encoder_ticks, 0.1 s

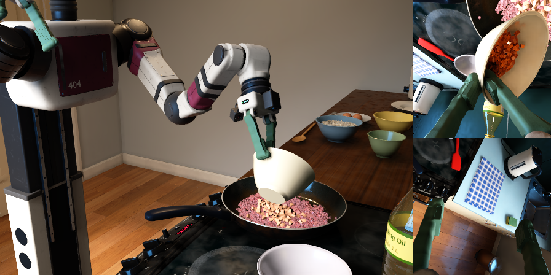R joints 46 133 129 -66 80 23, 300 -298 433, 63 -24 -74, 17 -89 43, 100. L joints 55 -10 83 15 -103 17, 591 8 181, 37 -42 -83, 28 90 -33, 3. Torso joints 834. Camera 885 -728 461, -49 82 -30, 86 51 0
2570,3561,3520,1296,2955,2306,100,2671,1932,2994,2222,876,2247,3,834

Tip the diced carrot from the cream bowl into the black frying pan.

2573,3561,3521,1296,2956,2307,100,2625,1967,3075,2344,880,2285,0,834
